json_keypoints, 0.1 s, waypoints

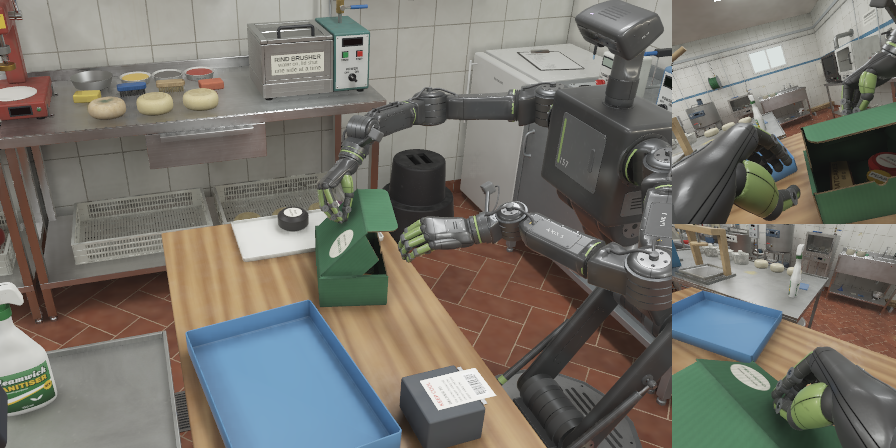R 647 -93 1025, -7 49 -87, 99 16 1, 0, tips 15 42 123, 22 52 126, 4 52 125, -12 51 122, -27 53 109. L 542 86 1027, 45 -43 -78, -87 0 -50, 25, tips 15 -27 124, 21 -67 125, 4 -67 125, -13 -68 121, -28 -69 109. Base. Camera 1040 1215 1786, -24 -83 -50, -96 27 1
{"right": {"points": [655.2, -151.3, 1129.3, 637.0, -94.4, 1024.7, 656.7, -91.2, 1025.0], "thumb": [14.5, 42.5, 123.4], "index": [21.8, 51.8, 125.7], "middle": [3.7, 51.6, 124.9], "ring": [-12.4, 51.2, 121.7], "little": [-27.2, 53.1, 109.0]}, "left": {"points": [488.0, 137.6, 1120.7, 522.2, 85.7, 1015.5, 561.4, 85.9, 1037.9], "thumb": [15.4, -26.7, 123.9], "index": [21.0, -66.9, 125.2], "middle": [4.0, -66.8, 125.1], "ring": [-12.7, -68.1, 121.2], "little": [-27.8, -69.1, 109.3]}, "base": [0.0, 0.0, 0.000]}

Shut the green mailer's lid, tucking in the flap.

{"right": {"points": [653.3, -152.7, 1129.0, 636.9, -95.0, 1024.6, 656.6, -92.0, 1025.1], "thumb": [14.5, 43.7, 122.3], "index": [20.8, 48.5, 124.7], "middle": [4.7, 49.6, 123.9], "ring": [-12.4, 51.5, 121.7], "little": [-27.5, 53.4, 109.0]}, "left": {"points": [445.7, 74.8, 1119.1, 509.5, 37.3, 1021.9, 541.5, 36.0, 1054.0], "thumb": [15.4, -26.8, 124.3], "index": [20.9, -66.5, 125.4], "middle": [4.0, -66.5, 124.9], "ring": [-12.6, -68.3, 121.2], "little": [-27.7, -69.7, 109.2]}, "base": [0.5, -0.3, -0.001]}
